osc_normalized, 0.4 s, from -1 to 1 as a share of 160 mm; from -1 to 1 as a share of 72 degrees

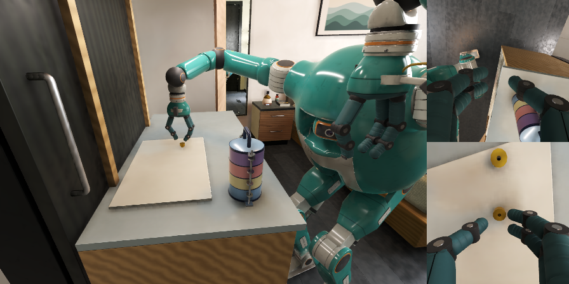R 491 -371 751, 0 -1 -100, -85 52 -1, 26, tips 0 -22 146, 12 21 147, -12 21 147. L 337 218 916, 0 1 -100, 98 -20 0, 27, tips 0 23 146, 12 -21 147, -12 -21 147. Base. Camera 694 406 1077, -37 -83 -41, -91 42 -2

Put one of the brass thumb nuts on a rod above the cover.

[0.006, 0.005, -0.164, 0.000, 0.000, 0.000, 0.64, 0.000, 0.007, 0.000, 0.000, -0.006, 0.000, 0.000, -0.007, 0.000, 0.000, 0.000, 0.000, 0.000, 0.000, 0.000, 0.56, 0.000, 0.000, 0.000, 0.000, 0.000, 0.000, 0.000, 0.000, 0.000, 0.000, 0.000, 0.000]
